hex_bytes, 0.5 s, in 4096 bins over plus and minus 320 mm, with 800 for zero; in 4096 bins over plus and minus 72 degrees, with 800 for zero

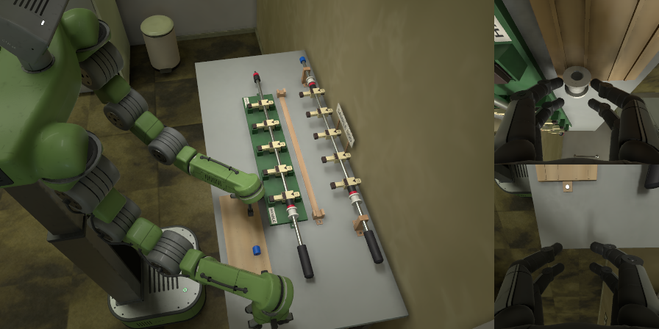R 47 1094 240, 0 100 2, 98 0 17, 41, tips 19 -29 146, 18 29 147, -18 29 146, -18 -29 146. L -14 1189 705, -4 87 50, -100 0 -9, 40, tips 18 28 146, 18 -28 146, -18 -28 146, -18 27 146. Base. Camera 1231, -1 82 57, 100 1 0

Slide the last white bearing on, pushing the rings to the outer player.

800800800800800800ABA800800800800800800800800800800800800800800800800800800F0180078D7E380089D7CE80089C7CE80076C7D1800800800
